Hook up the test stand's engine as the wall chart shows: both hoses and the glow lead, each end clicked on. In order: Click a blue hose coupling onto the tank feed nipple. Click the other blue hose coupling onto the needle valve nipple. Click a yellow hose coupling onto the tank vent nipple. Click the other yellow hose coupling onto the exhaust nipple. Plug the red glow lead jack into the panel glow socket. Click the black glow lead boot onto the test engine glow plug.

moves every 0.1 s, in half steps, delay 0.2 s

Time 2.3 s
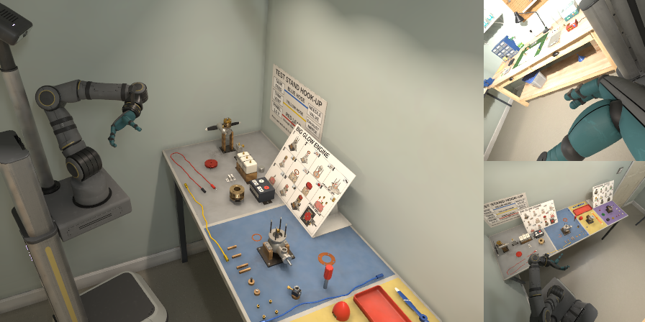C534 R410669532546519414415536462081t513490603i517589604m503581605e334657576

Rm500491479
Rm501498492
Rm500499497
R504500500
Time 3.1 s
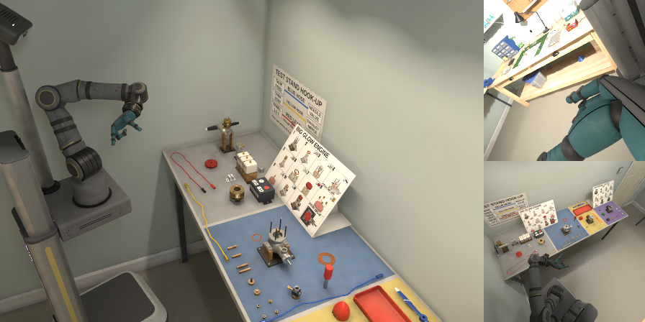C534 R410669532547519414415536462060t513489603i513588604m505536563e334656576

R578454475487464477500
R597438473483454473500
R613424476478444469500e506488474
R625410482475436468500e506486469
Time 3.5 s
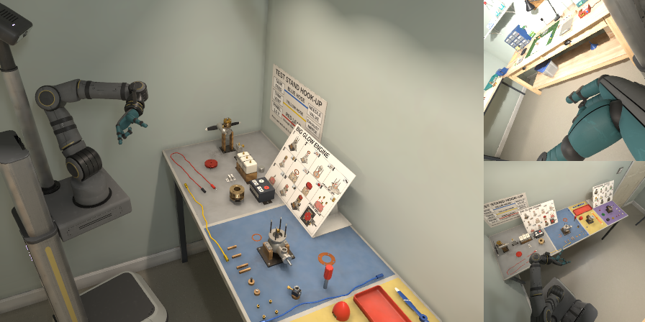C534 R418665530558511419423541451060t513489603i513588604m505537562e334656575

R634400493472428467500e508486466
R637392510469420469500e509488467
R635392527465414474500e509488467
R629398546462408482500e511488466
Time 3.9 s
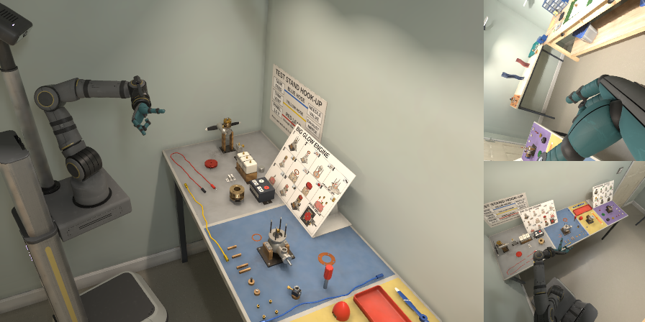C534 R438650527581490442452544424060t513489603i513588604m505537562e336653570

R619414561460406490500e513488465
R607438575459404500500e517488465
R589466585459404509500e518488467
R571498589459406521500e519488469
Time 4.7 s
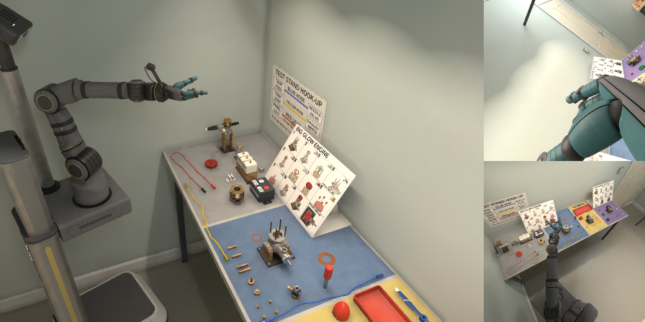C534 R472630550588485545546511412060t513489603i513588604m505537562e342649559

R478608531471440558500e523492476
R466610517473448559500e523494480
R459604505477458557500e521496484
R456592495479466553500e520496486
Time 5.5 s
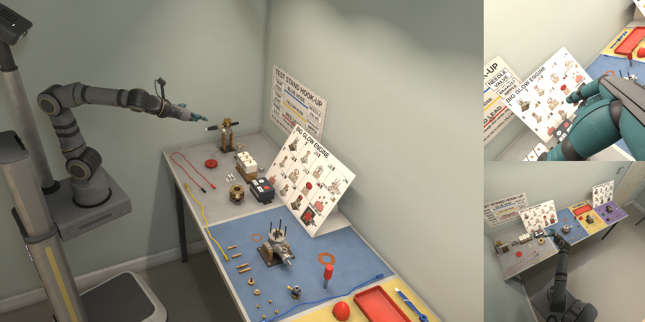C534 R464662560537542583580530449060t513489603i513588604m505537562e349647553

hold
hold
hold
hold
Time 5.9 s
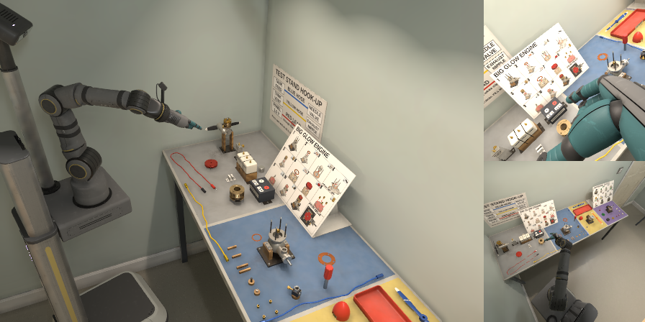C534 R460668559527549583579538452060t513489603i513588604m505537562e350647552

hold
hold
R504500503
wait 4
B501497499
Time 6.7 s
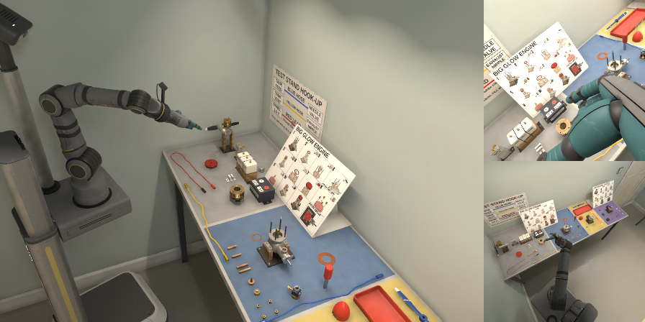C534 R460668559526550583579538452060t513489603i513588604m505537562e350647552

B504491497
B508483494
B511475492
B514467489
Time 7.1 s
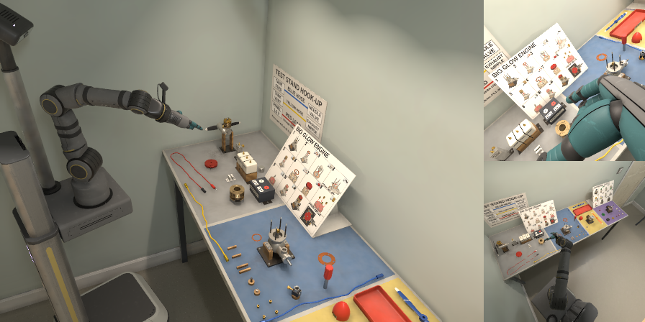C534 R462668557527550582579538452060t513489603i513588604m505537562e352647551

B517460487
B520454485
B523448483
R504500500 B525443481
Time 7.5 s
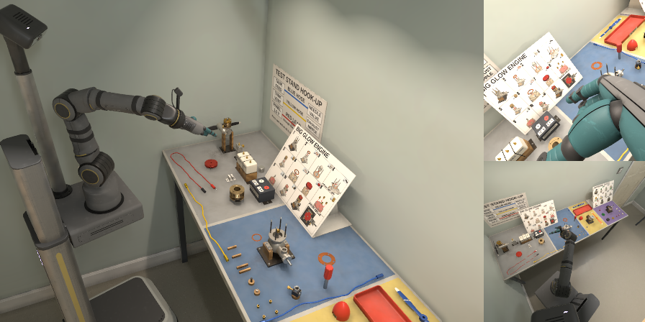C534 R477668546530550582577538449060t513489603i513588604m505537562e365647544

B526440480
B527437479
B528434478
B528433477
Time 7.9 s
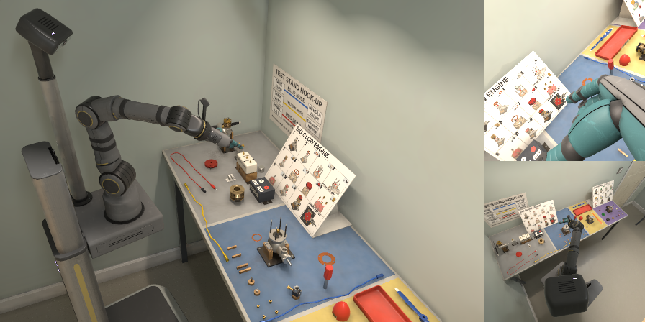C534 R500668526534550580574538445060t513489603i513588604m505537562e387647532

B528433478
B528434478
B528436479
B526440480
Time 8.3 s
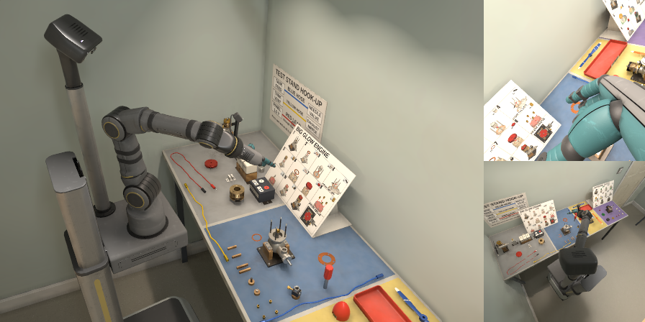C534 R526668501539550577570538440060t513489603i513588604m505537562e413647514

B524444481
B522448482
B521453484
B518459487
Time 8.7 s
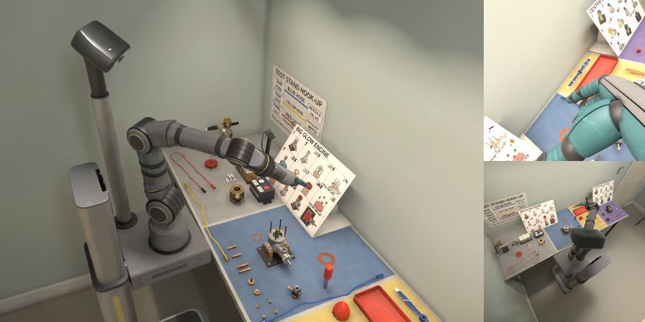C534 R547668478544550575567538436060t513489603i513588604m505537562e436647497

B515467489
B511474491
B508482494
B504490497
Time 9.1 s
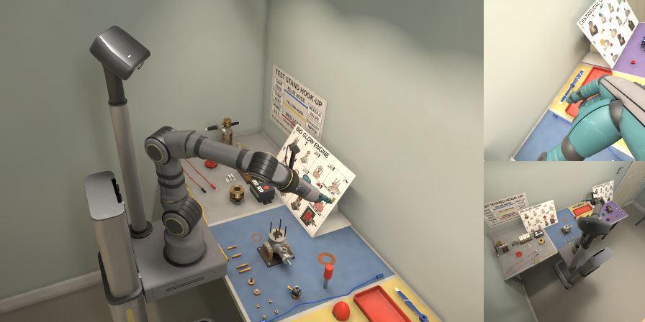C534 R560668462546550573564538434060t513489603i513588604m505537562e451647485

hold
hold
hold
hold
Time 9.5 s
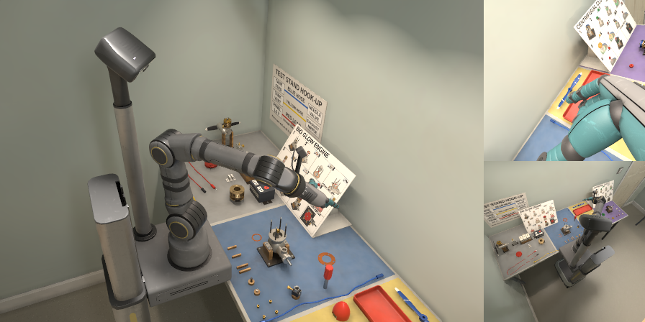C534 R563668458547550573564538433060t513489603i513588604m505537562e455647481

hold
R516520505496502500500t500505501i500495501
R531542510492502502500t500509500i500490496
R550568515486504503500t500511496i500488492
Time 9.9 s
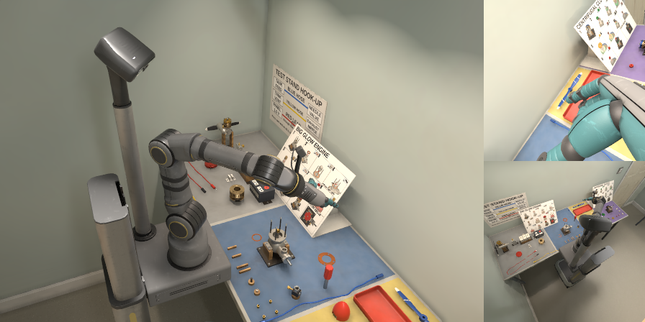C534 R563668459547550573564538433060t513490603i513587604m505537562e455647481

R562586520481506504500t500513489i500491489
R570598523478508506500t500512487i500491488
R576604524478508506500t500511490i500490493
R578608525476508507500t501511494i501489496
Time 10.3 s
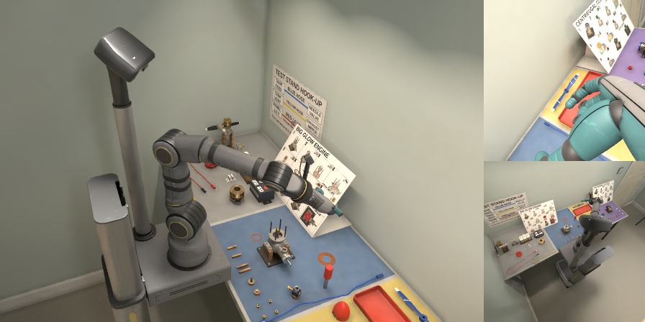C534 R570679461548556568562534429038t513504598i513573597m505537562e458647480

R579610527476508507500t501511498i501491499
R580610528476508507500t501505499i501495500
R580610528478508506500t500502500i500497500
R580610528478506506500
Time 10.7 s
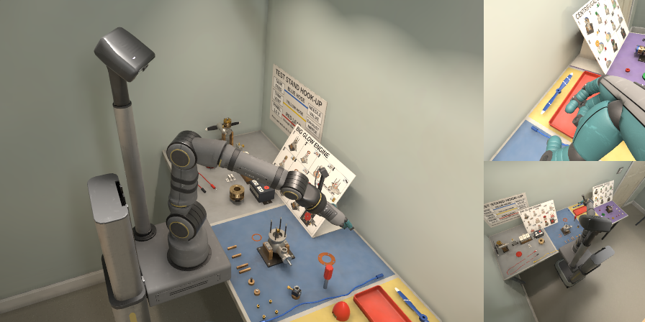C534 R583697464548567557557526422019t514517590i514561591m505537562e468646478

R580610528478506506500i500499500
R580612528476506507500t500502500
R582612527476508507500t500503499i501495499
R581612526476508507500t500501500i500499500
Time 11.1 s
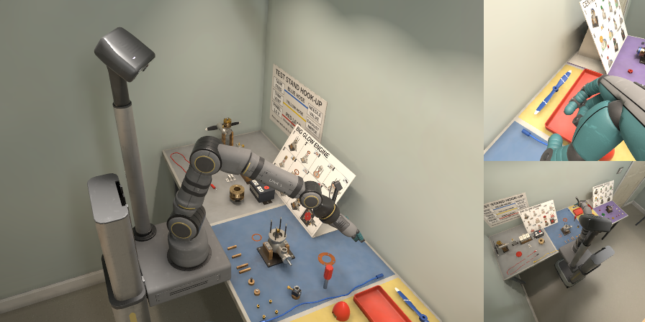C534 R596716468547575547553519417018t514518591i514559592m505537562e483649475

R581610526477508508500t500501500i500501500
R581610526477508508500
R578610525477510508500
R575610522477508508500
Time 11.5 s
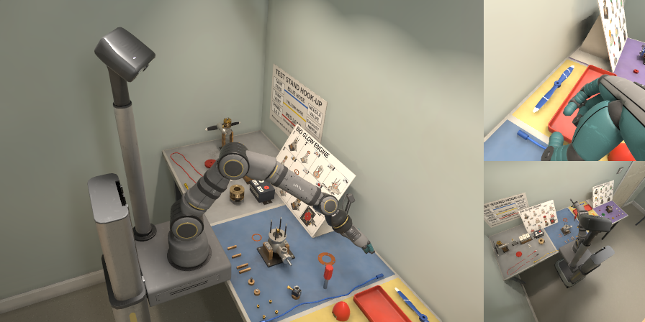C534 R609734472544582535549511414015t514520590i514558591m505537562e501658482

R566608520481508506500
R549606514484506504500
R533600509
R516584505
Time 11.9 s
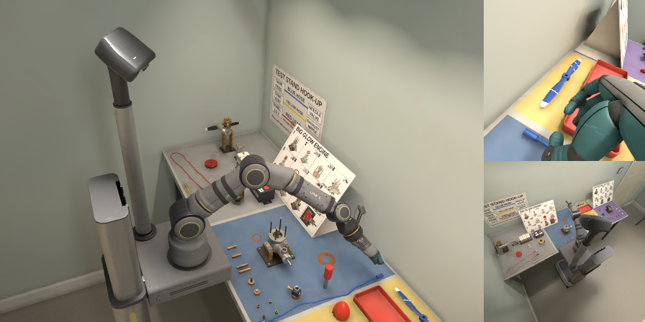C534 R620753476541588523545503411015t514520590i514559591m505537562e516674490

R507564501
R502538499
hold
hold
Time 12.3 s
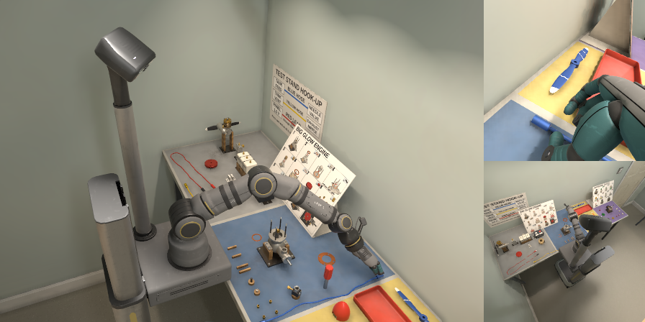C534 R623766477541589520544500410015t514520590i514559591m505537562e522686494

hold
R500500500
hold
hold
hold
R499498498
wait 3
R514512497500502500500
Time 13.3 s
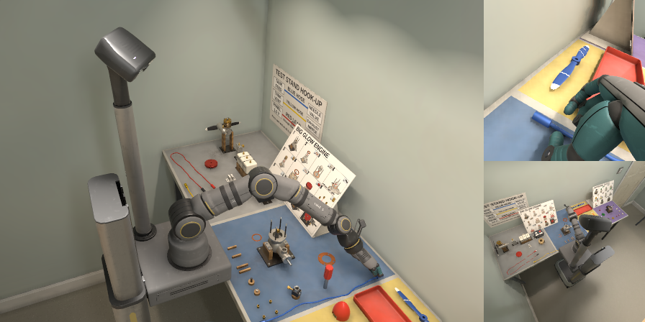C534 R623767476541589520544500410015t514520590i514559591m505537562e523687495

R529526495500506500500t500503499i500497499
R541538495500508500500t500501500i500499500
R539540496500508500500t500502500i500498500
R529536498t500500501i500500501
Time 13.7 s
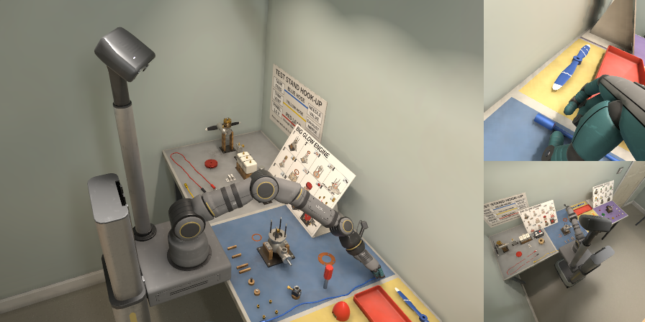C534 R626770476541589519542500409014t514521590i514558591m505537562e524690494

R518530499
R509524500
R505518502500500500500
R503512501
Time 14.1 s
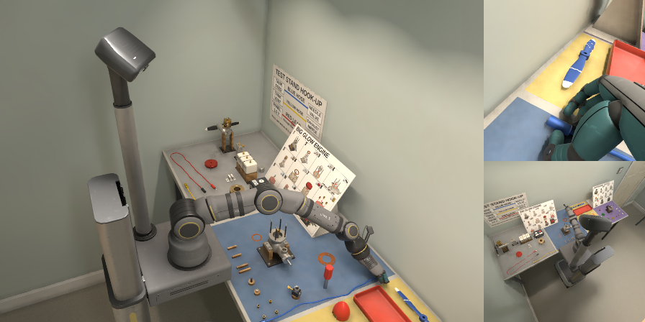C534 R631776476542589518540500408013t514522591i514558592m505537562e527701492

Rt500499500
hold
Rt500502500i500497500
Rt501505500i501495500
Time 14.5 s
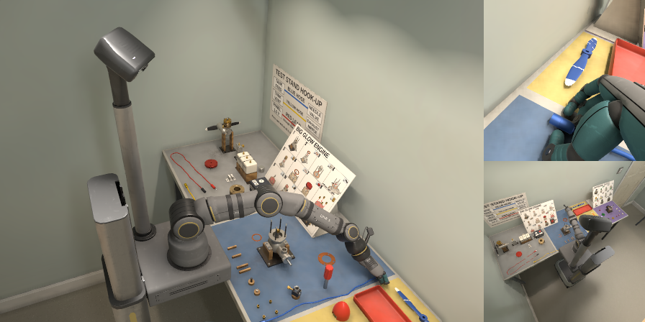C534 R631777476542589518540500408013t514521590i514557592m505537562e528703491

hold
Ri500495500
Ri500495500
hold
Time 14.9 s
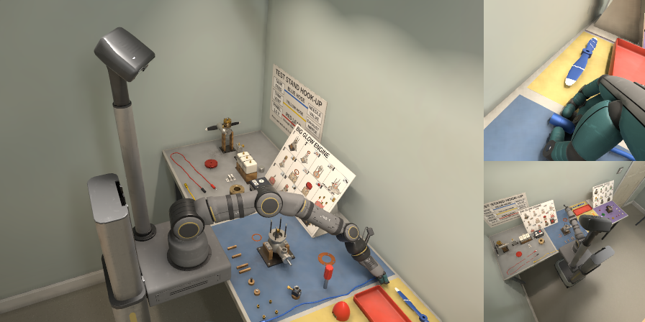C534 R631777476542589518540500408007t515525590i515553591m505537561e528703491

Rt499502500i500496500
Rt499503500i500496500
Rt499498500i500500501
Rt499500499i500498499
Rt500503499i501496498m500500498
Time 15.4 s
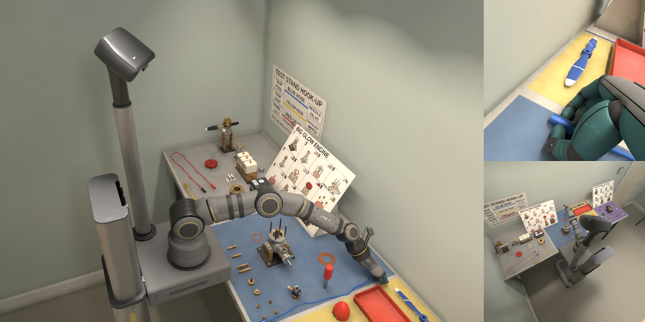C534 R631777476542589518540500408003t515527590i515549592m505537561e528703491

Rt500505498i501495497m500500497
Ri501496498
R500498500t501506498i501495498m500500497
R499492498
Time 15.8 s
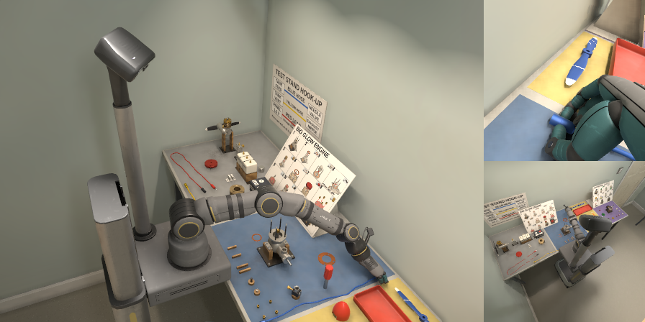C534 R631777476542589518540500408002t515527589i516547591m505537559e528703491

R499484498m500500497
R500478500
R500482500
Ri500494497m500500498
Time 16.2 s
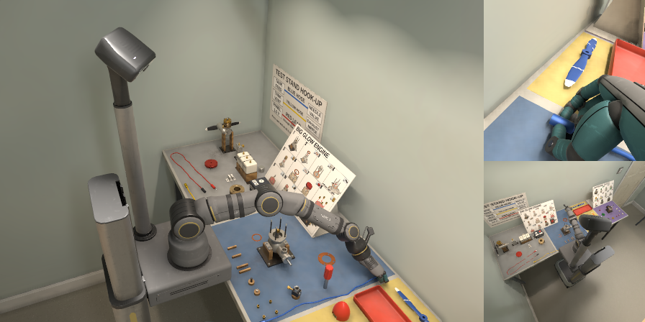C534 R631776476542589518540500408002t515528590i516547591m505537556e528702491

hold
Rt500505499i501495498m500500498
Rt500503499i501497499m500501499
Rt500502499m500501500
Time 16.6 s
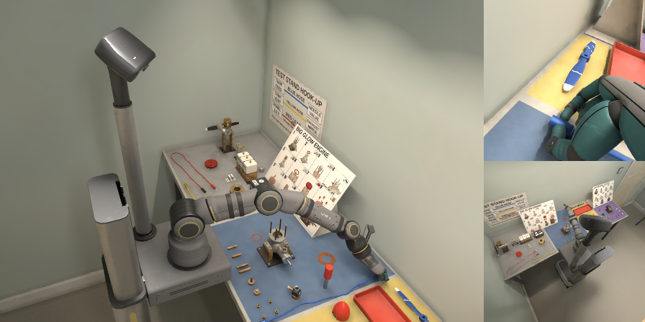C534 R631774476542589518540500408002t515528590i515547591m505537554e527701491

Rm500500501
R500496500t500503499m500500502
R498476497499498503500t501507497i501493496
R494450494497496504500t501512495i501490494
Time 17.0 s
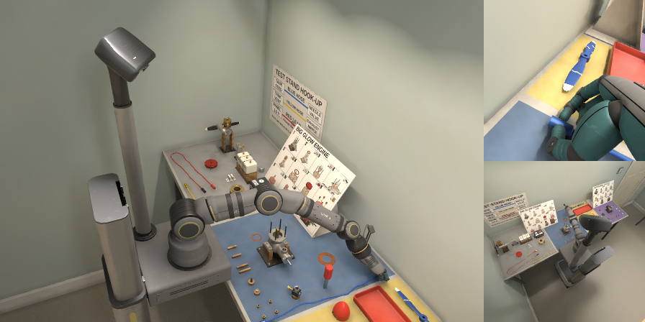C534 R631774476542589518540500408002t515527590i516547592m505537554e527701491

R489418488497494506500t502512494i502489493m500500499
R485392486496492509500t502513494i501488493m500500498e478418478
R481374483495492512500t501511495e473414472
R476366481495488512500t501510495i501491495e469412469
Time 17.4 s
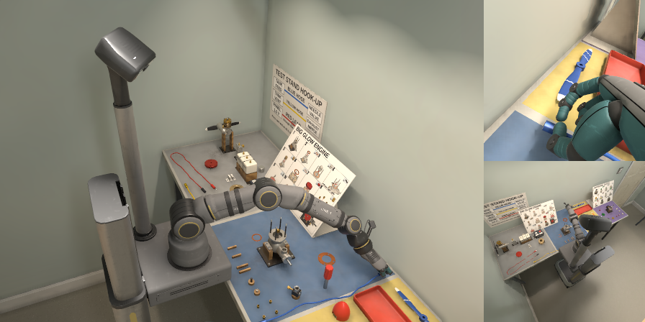C534 R630766475539590518542500409000t516533588i518542588m505537555e526696491

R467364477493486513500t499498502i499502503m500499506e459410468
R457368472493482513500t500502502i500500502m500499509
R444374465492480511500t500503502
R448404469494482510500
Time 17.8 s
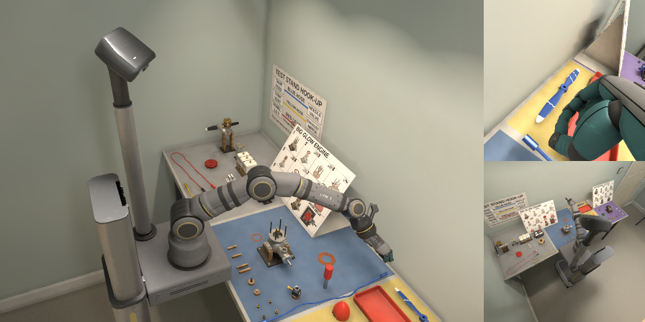C534 R626744471532593517548500412000t515533589i516542590m505537556e521681486

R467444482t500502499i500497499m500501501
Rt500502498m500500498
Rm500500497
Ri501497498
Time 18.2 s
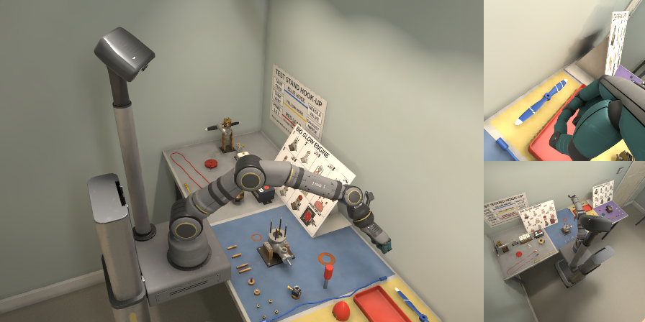C534 R618730467526595517555500417000t515534591i516543592m505537562e513668481

R500502500m500500498
R505520504503504496500t500499499i500501499m500500499
R512546509505508493500t500493500i499510500m500500502
R521576518508514489500t500488501i498515500m500500503
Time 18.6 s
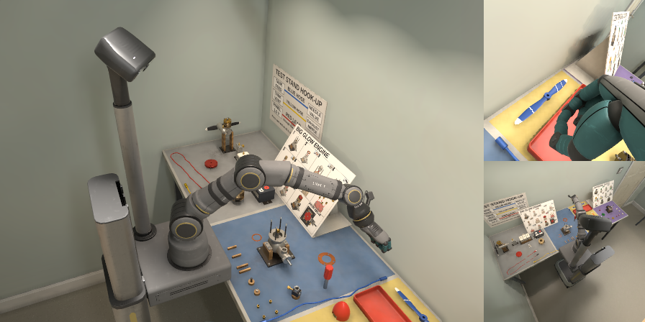C534 R618730467526595517556500417000t514533591i517542591m505536559e513668481

R528598521508518486500t500488500i498514500
R530612525509520483500m500500502
R529618523509520483500i499504500
R521614518507516487500
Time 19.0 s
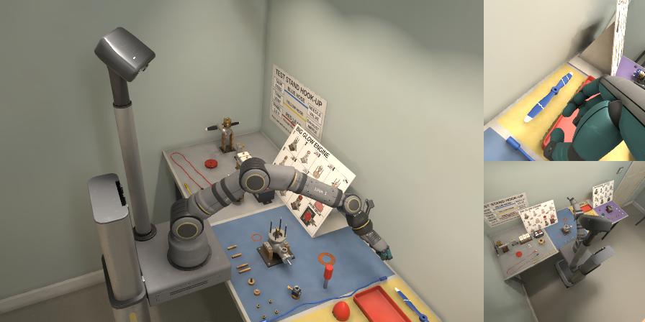C534 R622742470533593519549500413011t514522591i515556591m505536562e516672484

R513606511504510491500
R507588505
R503568501
R501542502
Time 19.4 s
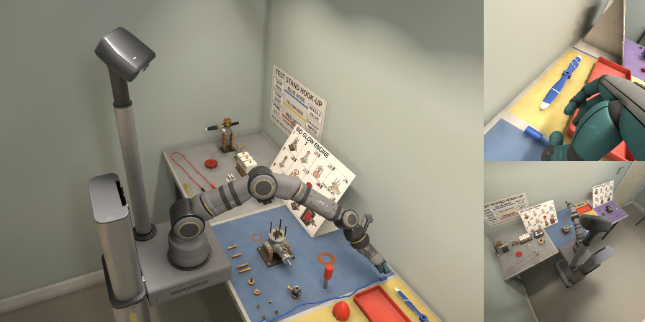C534 R625760472541589519541501409015t514520590i514559591m505536562e522684490

hold
hold
hold
hold
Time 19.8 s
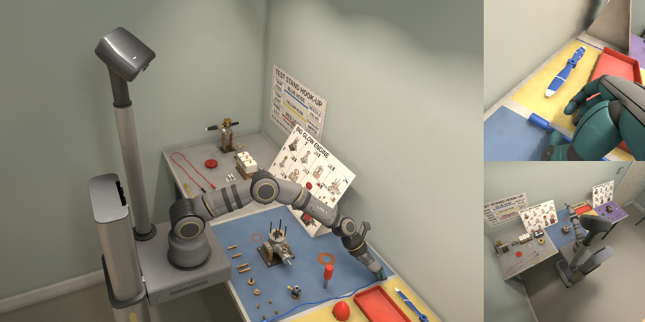C534 R626767473541589519541500409015t514520590i514559591m505536562e524690492

R514510501t500501500i500499500
R531522501t500504499i500497499m500500498
R539532501t500501500i500499500m500501500
R538534502m500500501
R527532503m500500501
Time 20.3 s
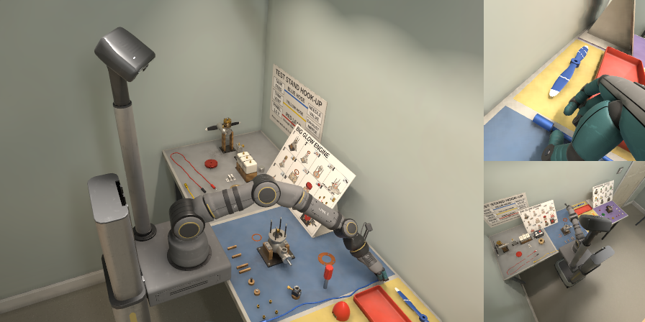C534 R628769473541589519541500409012t514522590i514557591m505536562e525692491

R517526502
R510522501
R505518502
hold
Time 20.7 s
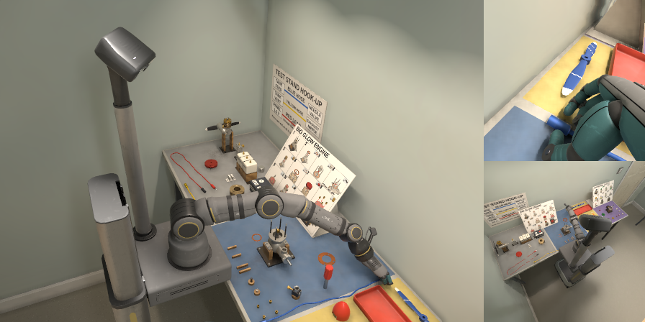C534 R633775473541589519541500409013t514521590i514557591m505537563e528702489

hold
hold
Rt500502500i500498500
Rt500505500i500495500
